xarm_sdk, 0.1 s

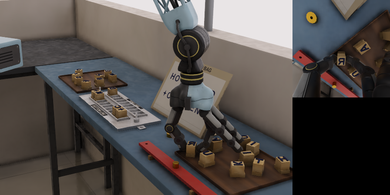R 282 -613 35, 1 -4 -100, 25 -97 4, 21, tips 0 -23 176, 30 125 157, 0 21 179, -30 125 157. Camera -701 -1039 535, 82 47 -33, 50 -87 0
arm.set_servo_cartesian([282.5, -613.5, 35.1, 177.9, 0.0, 14.7])
arm.set_gripper_position(117)
arm.move_thumb(0.0, -23.5, 176.0)
arm.move_index(30.3, 124.7, 157.1)
arm.move_middle(0.0, 20.8, 179.0)
arm.move_ring(-30.3, 125.1, 156.7)

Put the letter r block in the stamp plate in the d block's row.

arm.set_servo_cartesian([282.4, -613.5, 35.0, 177.9, 0.0, 14.7])
arm.set_gripper_position(30)
arm.move_thumb(0.0, -17.6, 174.0)
arm.move_index(30.3, 121.7, 159.5)
arm.move_middle(0.0, 9.5, 174.4)
arm.move_ring(-30.3, 122.1, 159.2)
